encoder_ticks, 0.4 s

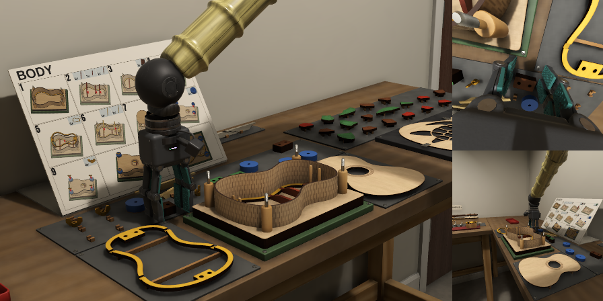R joints 109 16 50 96 -72 -56 -94, 739 17 910, -1 0 -100, 31 95 0, 52. Torso joints 710. Base. Camera -67 938 1437, 56 -76 -33, -81 -58 -4
3292,2235,2618,3146,1234,1414,978,52,710,0,0,2048

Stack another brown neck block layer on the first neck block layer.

3292,2235,2618,3145,1234,1414,977,11,710,0,0,2048
